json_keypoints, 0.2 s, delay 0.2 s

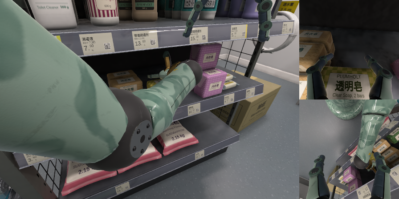R 365 18 274, 0 0 -100, 0 100 0, 83, tips 0 -50 96, 0 49 97. L 574 179 103, 66 66 -37, 71 -71 0, 56, tips 0 33 96, 0 -33 96. Camera 125 33 303, 78 31 -54, 37 -93 0
{"right": {"points": [365.5, 18.3, 394.0, 365.3, -33.5, 274.1, 365.2, 69.7, 273.9], "thumb": [0.0, -49.5, 96.4], "index": [0.0, 49.0, 96.9]}, "left": {"points": [495.6, 99.8, 147.4, 601.2, 152.0, 103.1, 547.7, 205.5, 103.1], "thumb": [0.0, 33.5, 96.4], "index": [0.0, -33.1, 96.3]}}

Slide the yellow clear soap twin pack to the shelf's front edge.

{"right": {"points": [365.0, 18.2, 394.2, 365.0, -33.6, 274.3, 364.9, 69.6, 274.1]}, "left": {"points": [449.3, 53.8, 149.3, 557.2, 107.1, 111.9, 502.5, 161.8, 111.9], "thumb": [0.0, 34.6, 96.4], "index": [0.0, -34.2, 96.3]}}
